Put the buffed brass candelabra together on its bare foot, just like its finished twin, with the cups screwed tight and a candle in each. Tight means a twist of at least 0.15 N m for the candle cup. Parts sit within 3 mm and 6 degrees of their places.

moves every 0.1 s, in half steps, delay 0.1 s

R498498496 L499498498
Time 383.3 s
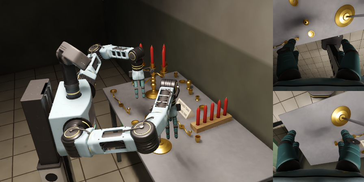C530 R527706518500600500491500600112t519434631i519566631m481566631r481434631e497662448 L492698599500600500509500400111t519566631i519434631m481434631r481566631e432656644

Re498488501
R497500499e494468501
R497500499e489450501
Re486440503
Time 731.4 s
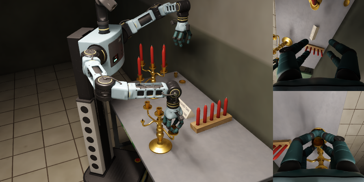C530 R532714527500600500407500463000t519495629i519504630m481506630r481494630e456650524 L562655661500600500574500567050t519533631i519467631m481467631r481533631e530622728

R499496503499472498500t499493501i500504500m500502499r500497499
R499496503500452500500t499487502i500513501m500511500r500488501
R499494503500418500500t499487503i500514502m500513501r500487502
R498496501500388500500t499489502i500514501m500512501r500487501
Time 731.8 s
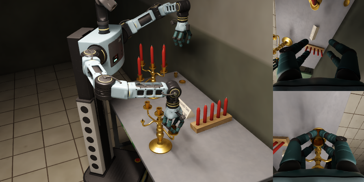C530 R533714527500600500417500445013t519484631i519514631m481514630r481486631e456649524 L562655661500600500574500567050t519533631i519467631m481467631r481533631e530622728

R498498501500364500500t500496501i500507501m500506501r500494501
R497500499499354498500i500502500m500501500r500499500
R498500501499350498500t500501500i500499500e505498502
R498498501499350498500
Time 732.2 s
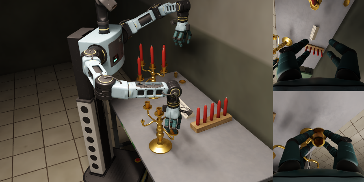C530 R532714527500600500475500403024t519480631i519520631m481519631r481480631e456649524 L562655661500600500574500567050t519533631i519467631m481467631r481533631e530622728

R498498501500348500500r500501500
R496498502500348500500i500499500
R496498502500348500500e505498502
R498498501500348500500
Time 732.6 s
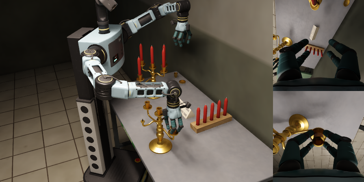C530 R532714527500600500552500415022t518481631i519519631m481519631r481481631e456649524 L562655662500600500574500567050t519533631i519467631m481467631r481533631e530622728

R498498501499348498500
R498500501500348500500
R498500501500348500500e501496502
R498500501500350500500
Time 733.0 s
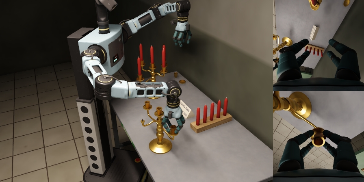C530 R532714527500600500598500478022t518481631i519519631m481519631r481481631e456649524 L562655661500600500574500567050t519533631i519467631m481467631r481533631e530622728

R498498501500350500500
R498498501500348500500
R496498502499348498500
R498498501499348498500e503496501
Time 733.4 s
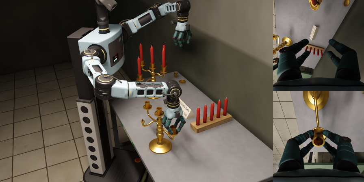C530 R532714527500600500584500554022t518481631i519519631m481519631r481481631e456649524 L562655662500600500574500567050t519533631i519467631m481467631r481533631e530621728

R498498501499348498500
R498498501500348500500
R498498501500348500500
R496500502500348500500
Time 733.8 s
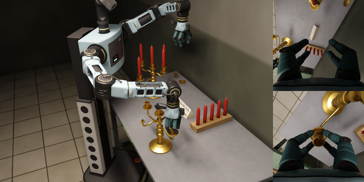C530 R532714527500600500519500598022t518481631i519519631m481519631r481481631e456648524 L562655662500600500574500567050t519533631i519467631m481467631r481533631e530621728

R498498501499348498500e503496501
R496498502499350498500
R498498501499350498500
R498498501497350499500
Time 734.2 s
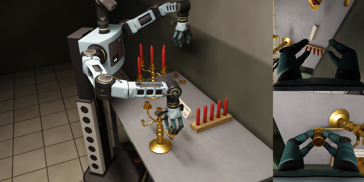C530 R532714527500600501443500582022t518481631i519519631m481519631r481481631e456648524 L562655661500600500574500567050t519533631i519467631m481467631r481533631e530622728

R499498503499348498500
R499498503499354498500e505496502
R496500502500392500500
R498498501500436500500
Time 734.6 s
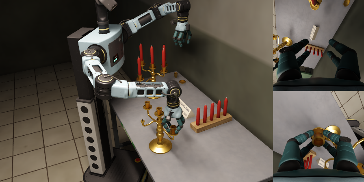C530 R533714527500600500402500521022t518481631i519519631m481519631r481481631e456648524 L562655661500600500574500567050t519533631i519467631m481467631r481533631e530622728

hold
R498498501
hold
hold
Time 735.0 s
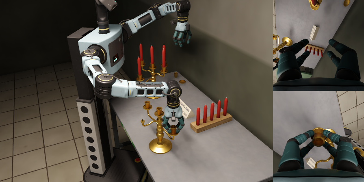C530 R532714527500600500400500509022t518481631i519519631m481519631r481481631e456647524 L562655661500600500574500567050t519533631i519467631m481467631r481533631e530622728

R496500502499502498500t500506500i500495500m500495500r500505500
R498498501499504498500
R498498501500508500500t500506500i500495500m500495500r500505500
R498498501500512500500t500506500i500495500m500495500r500505500
R498498501500516500500t500506500i500495500m500495500r500505500
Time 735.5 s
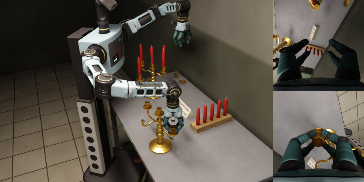C530 R532714527500600500401500511010t518487631i519514631m481514631r481486631e456647524 L562655661500600500574500567050t519533631i519467631m481467631r481533631e530622728

R498500501500526500500t500506500i500495500m500495500r500505500
R496498502500558500500t500500499i500494500m500499500r500501500
R496498502500594500500i500494500
R497498504500624500500t500504499i500498499m500497499r500503499
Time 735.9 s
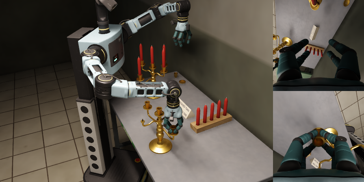C530 R532714527500600500404500529003t519490632i519509632m481512632r481489632e456648524 L562655661500600500574500567050t519533631i519467631m481467631r481533631e530622728

R499500503500638500500t500513495i500487493m500484493r500516493e508502502
R499500503501644502500t500520490i500476484m500473485r500527484
R499498503501646502500t500523486i500469478m500468478r500533478
R498496501501646502500t499521487i500470479m500470479
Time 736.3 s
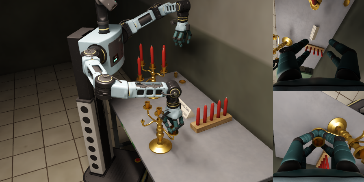C530 R532714527500600500447500585000t519495630i519506630m481507630r481493630e456648524 L562655661500600500574500567050t519533631i519467631m481467631r481533631e530622728

R498496501500646500500t499520488m500471480r500529480e505498502
R496494502500646500500i500472480m500477484
R496494502500646500500
R496494502500648500500t498516490
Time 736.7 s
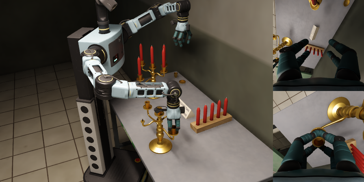C530 R533715527500600500521500598000t520499628i519505630m481502627r481496629e456648524 L562655661500600500574500567050t519533631i519467631m481467631r481533631e530621728

R496494502500648500500e503496501
R496494502500648500500
R496494502500646500500
R497494504500646500500
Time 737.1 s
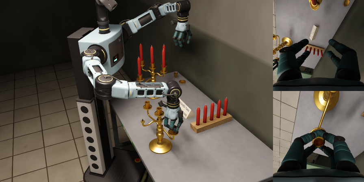C530 R532715527500600500583500555000t520499628i519506630m481502627r481496629e456648524 L562655661500600500574500567050t519533631i519467631m481467631r481533631e530622728

R499494503500646500500
R499494503500646500500
R499494503500646500500e508498502
R498496501500646500500
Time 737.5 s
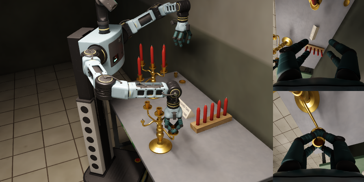C530 R532714527500600500598500482000t520499628i519506630m481502627r481496629e456649524 L562655661500600500574500567050t519533631i519467631m481467631r481533631e530622728

R498494501500646500500
R498494501500646500500
R498494501498648501500
R498494501498648501500t498514492i500474482m500480487r500524484e508498502
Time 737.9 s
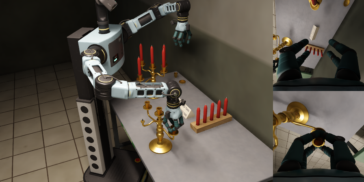C530 R532715527500600501558500419000t520499628i519505630m481502627r481496629e456649524 L562655661500600500574500567050t519533631i519467631m481467631r481533631e530622728

R498494501500648500500t498511494i500478486m500484490r500520487
R498494501500646500500t498513493i500476484m500481488r500522485
R498494501500640500500t498516491i500474482m500477485r500524483
R499494503500604500500t498518489i500474481m500475483r500525482
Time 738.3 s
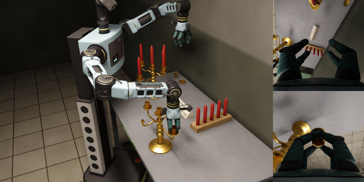C530 R532715527500600500485500401000t520497629i519503629m481504628r481499628e456649524 L562655661500600500574500567050t519533631i519467631m481467631r481533631e530621728

R499494503500564500500
Rt498521488i500474481m500471481
Rm500470479
hold
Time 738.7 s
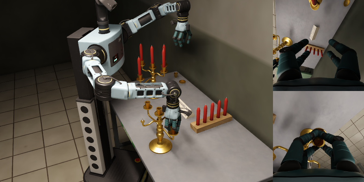C530 R532715527501600500452500412000t520495630i519502629m481507630r481501627e456649524 L562655661500600500574500567050t519533631i519467631m481467631r481533631e530622728

hold
Rm500470479r500522484
Rt499513492i500484489m500479487r500513491
Rt499496498i500504499m500499497r500493500
Rt499485500i500519502m500513500r500479503
Rt499483501i500522503m500516502r500476504
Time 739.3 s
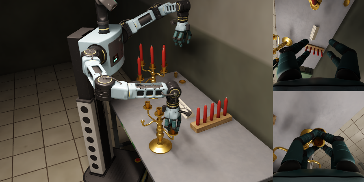C530 R532715527500600500451500413000t520493629i519501628m481507629r481500627e456650524 L562655661500600500574500567050t519533631i519467631m481467631r481533631e530622728

Rt499485502i500526504m500517503r500472506
Rt500494501i500530505m500509501r500468506
Rt500499500i500526502m500502500r500471503
Rt500501500i500504501r500495501
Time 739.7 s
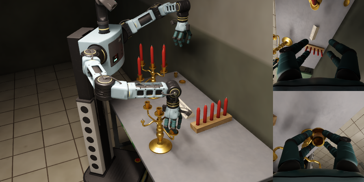C530 R532714527501600500451500413033t519477631i519525631m481523631r481474631e456649524 L562655662500600500574500567050t519533631i519467631m481467631r481533631e530621728

Ri500494500r500506500
Rr500509500
hold
Ri500497500r500503500
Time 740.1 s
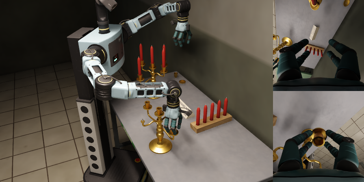C530 R533714527500600500450500413030t519478631i519524631m481523631r481475631e456649524 L562655661500600500574500567050t519533631i519467631m481467631r481533631e530622728

hold
hold
R498494501 L501512515
R498490501 L504526532500498500500
R498480501 L510552560500496500500
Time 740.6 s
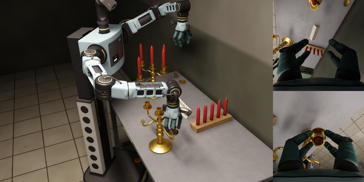C530 R532714527500600500450500413028t519478631i519522631m481523631r481477631e456649524 L562656662500600500574500567050t519533631i519467631m481467631r481533631e529622729

R496472502 L517572584500494500500
R497464504 L522588602500494500500
R497456504 L522596611500492500500
R498448501e502478499 L522602611500492500500
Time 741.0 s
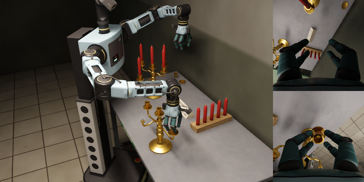C530 R532710527500600500450500413028t519478631i519522631m481523631r481477631e455648523 L565667674499600500572501569050t519533631i519467631m481467631r481533631e525630739

R495442498 L520606610500492500500
R491438496 L518610607502492499500
R484440493500498500500 L517610605502492499500
R479446491 L515614601502492499500
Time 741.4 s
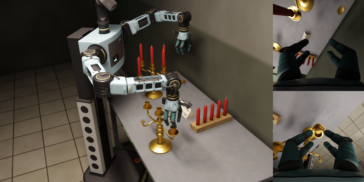C530 R532701527501600500450500413028t519478631i519522631m481522631r481477631e454644523 L569683691499600499569501572050t519533631i519467631m481467631r481533631e517637749

R474452487 L514616600502492499500
R469462485501498502500 L513618598501492497500
R464468481501498502500 L513618598501492497500
R459472479501496502500 L512620596501492497500
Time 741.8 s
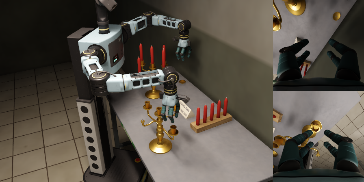C530 R528694525501600500451500413028t519478631i519522631m481522631r481477631e450643521 L571701706499600500566501575050t519533631i519467631m481467631r481533631e511642755

R454474475 L511622594501492497500e484516513
R451472472500496500500 L510622593502492499500e490512508
R449472473 L509624591502492499500e500512500
R452474474 L510624588501492497500
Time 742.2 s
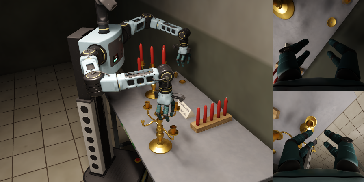C530 R522690521500600500453500412028t519478631i519522631m481522631r481477631e444641520 L573720720499600500563501578050t519533631i519467631m481467631r481533631e509645756

R455476477500498500500 L509626586501492497500
R461478478 L510626581501492497500
R467482482 L508624573
R473486485499498503500 L509608557501494497500
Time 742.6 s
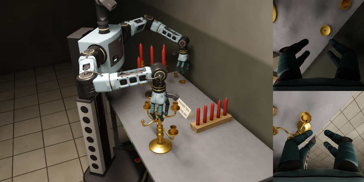C530 R515687517501600500454501411028t519478631i519522631m481522631r481477631e438641519 L575739733499600500560501580050t519533631i519467631m481467631r481533631e512648754

R481490490 L505584538
L503554521
R492496498500500500500
hold
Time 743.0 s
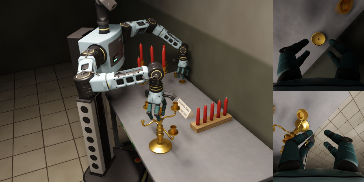C530 R513685516500600500455500411028t519478631i519522631m481522631r481477631e436641519 L576752740499600500558501581050t519533631i519467631m481467631r481533631e515652751

hold
hold
L499498498
hold
L499498498
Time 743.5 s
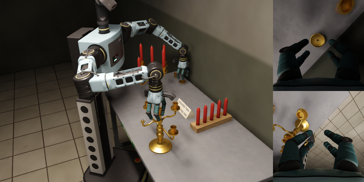C530 R512685516500600500455500411028t519478631i519522631m481522631r481477631e436641519 L576753740500600500558500581050t519533631i519467631m481467631r481533631e515652750

hold
hold
hold
hold
R497500499 L498498496
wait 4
